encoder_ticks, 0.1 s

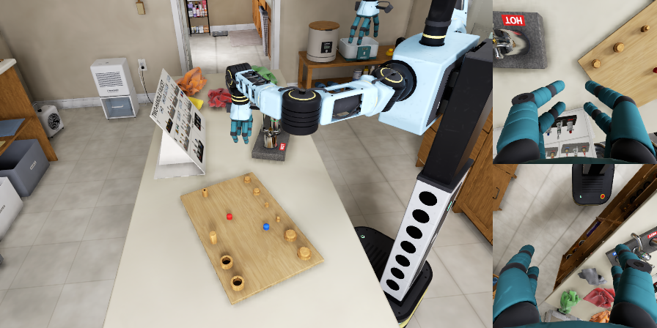R joints -21 133 52 114 -45 92 142, 363 -192 369, 0 0 -100, 0 100 0, 112, tips 19 -66 131, 19 66 131, -19 66 131, -19 -66 131. L joints 109 80 -110 101 93 -87 -36, 442 418 160, 1 -1 -100, -54 84 -1, 28, tips 18 22 131, 19 -22 131, -19 -22 131, -19 22 131. Torso joints 729. Base. Camera -259 1073 767, 58 -55 -61, -71 -70 -4
1807,3559,2642,3348,1540,3090,3668,112,19,-66,131,19,66,131,-19,66,131,-19,-66,131,3286,2954,794,3200,3106,1056,1634,28,18,22,131,19,-22,131,-19,-22,131,-19,22,131,729,0,0,2048

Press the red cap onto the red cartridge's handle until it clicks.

1807,3560,2642,3348,1539,3090,3668,112,19,-66,131,19,66,131,-19,66,131,-19,-66,131,3290,3067,810,3192,3072,1020,1522,27,18,22,131,19,-22,131,-19,-22,132,-19,22,132,729,0,0,2048
